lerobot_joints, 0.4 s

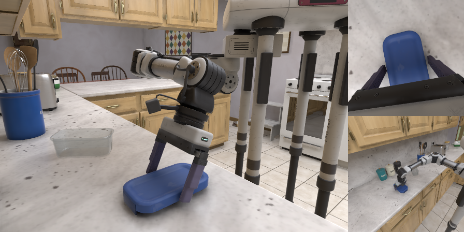R joints -34 103 -92 97 77 -85 87, 375 587 25, 31 29 -91, 71 -71 1, 110. Torso joints 603. Camera 299 982 266, 15 -96 -25, -99 -15 -1
{"j1.pos": -33.8, "j2.pos": 102.5, "j3.pos": -92.5, "j4.pos": 97.1, "j5.pos": 77.1, "j6.pos": -85.1, "j7.pos": 87.0, "grip.pos": 100, "t1.pos": 602.9}

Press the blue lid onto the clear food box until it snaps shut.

{"j1.pos": -33.8, "j2.pos": 102.2, "j3.pos": -92.7, "j4.pos": 97.2, "j5.pos": 76.8, "j6.pos": -84.9, "j7.pos": 87.1, "grip.pos": 94, "t1.pos": 602.9}
